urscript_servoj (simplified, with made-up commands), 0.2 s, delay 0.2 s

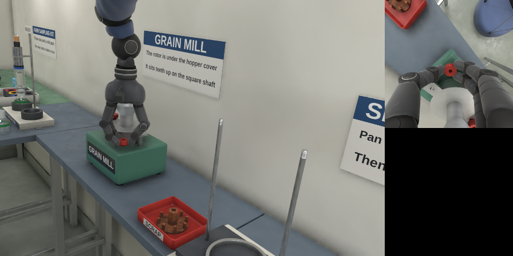R joints 123 27 -120 112 -67 21 36, 704 -98 147, 1 0 -100, -72 69 0, 18, tips 0 -20 176, 15 20 178, -15 21 178. Torso joints 555. Base. Camera 280 -866 482, 63 71 -31, 76 -64 9
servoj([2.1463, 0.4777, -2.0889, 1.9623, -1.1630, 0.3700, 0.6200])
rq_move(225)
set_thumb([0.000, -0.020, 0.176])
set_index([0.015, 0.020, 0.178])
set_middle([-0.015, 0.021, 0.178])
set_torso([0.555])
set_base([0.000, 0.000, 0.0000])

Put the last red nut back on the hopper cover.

servoj([2.1911, 0.4620, -2.1117, 1.9480, -1.1525, 0.4160, 0.3308])
rq_move(251)
set_thumb([0.000, -0.004, 0.169])
set_index([0.015, 0.007, 0.173])
set_middle([-0.015, 0.006, 0.172])
set_torso([0.553])
set_base([0.000, 0.000, 0.0002])
